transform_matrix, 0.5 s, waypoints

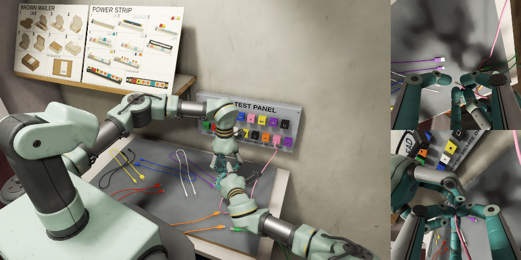R 554 -15 130, 73 64 -24, -17 -16 -97, 2, tips 0 -8 132, 8 5 132, -9 4 132. L 568 -2 123, -7 -6 -100, 22 -97 5, 18, tips 0 17 132, 15 -9 133, -15 -9 132. Base. Camera -73 -357 799, 66 50 -56, 57 -82 -6
right matrix: 0.661 -0.174 0.730 0.554 -0.750 -0.162 0.641 -0.015 0.006 -0.971 -0.237 0.130; gripper: 0.002; thumb: 0.000 -0.008 0.132; index: 0.008 0.005 0.132; middle: -0.009 0.004 0.132
left matrix: 0.974 0.217 -0.066 0.568 0.213 -0.975 -0.064 -0.002 -0.079 0.049 -0.996 0.123; gripper: 0.018; thumb: 0.000 0.017 0.132; index: 0.015 -0.009 0.133; middle: -0.015 -0.009 0.132
base: 0.000 0.000 0.000

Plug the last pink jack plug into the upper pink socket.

right matrix: 0.661 -0.174 0.729 0.554 -0.750 -0.162 0.641 -0.015 0.006 -0.971 -0.238 0.130; gripper: 0.000; thumb: 0.000 0.001 0.124; index: -0.006 -0.003 0.120; middle: 0.005 -0.003 0.120
left matrix: 0.977 0.211 -0.008 0.560 0.211 -0.977 -0.007 0.025 -0.010 0.005 -1.000 0.142; gripper: 0.019
